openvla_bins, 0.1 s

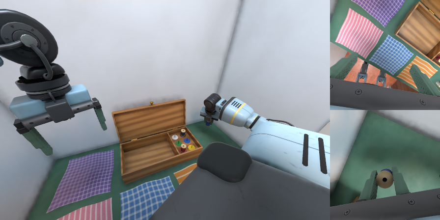R 302 83 766, 19 63 76, 85 28 -45, 29. L -224 67 285, 0 84 55, 74 -37 56, 110. Base. Head -42 33. Camera 617, 0 -84 -55

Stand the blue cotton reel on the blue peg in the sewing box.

121 129 122 128 118 121 57 128 128 128 128 128 128 255 128 128 128 128 128
